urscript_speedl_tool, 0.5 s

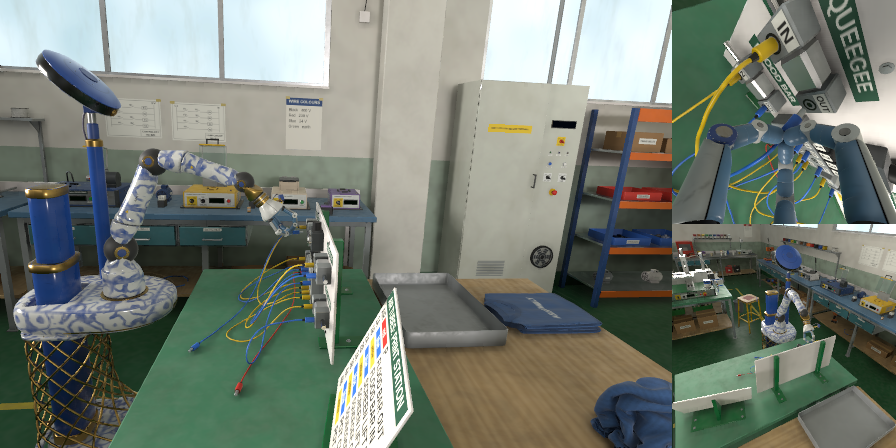R -145 406 1460, 70 72 2, 39 -35 -85, 2, tips 0 -9 133, 7 4 130, -8 7 134. Base. Camera 647, 1 24 97, 100 -4 0

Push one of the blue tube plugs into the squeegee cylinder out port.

speedl(in_tool([0.009, 0.007, 0.003, 0.05, -0.12, 0.01]), a=5)
rq_move(255)
set_thumb([0.000, 0.000, 0.000])
set_index([0.000, 0.000, 0.000])
set_middle([0.000, 0.000, 0.000])
set_base([0.000, 0.000, 0.000])
